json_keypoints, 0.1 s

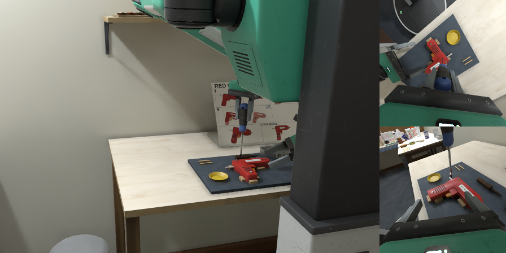R 410 -141 84, 30 83 -47, 94 -34 0, 110. L 476 -60 223, -1 4 -100, 72 70 2, 31. Base. Camera -686 461 562, 92 -26 -29, -27 -96 1
{"right": {"points": [373.8, -240.9, 139.8, 349.1, -119.0, 83.6, 471.2, -163.6, 83.4]}, "left": {"points": [476.8, -64.2, 342.5, 493.9, -41.8, 223.1, 457.2, -77.6, 222.1]}, "base": [0.0, 0.0, 0.000]}

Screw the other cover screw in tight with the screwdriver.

{"right": {"points": [373.6, -240.9, 140.0, 348.9, -119.0, 83.8, 471.0, -163.7, 83.6]}, "left": {"points": [468.5, -64.0, 343.7, 472.3, -52.6, 223.9, 460.3, -69.0, 223.6]}, "base": [0.0, 0.2, 0.000]}
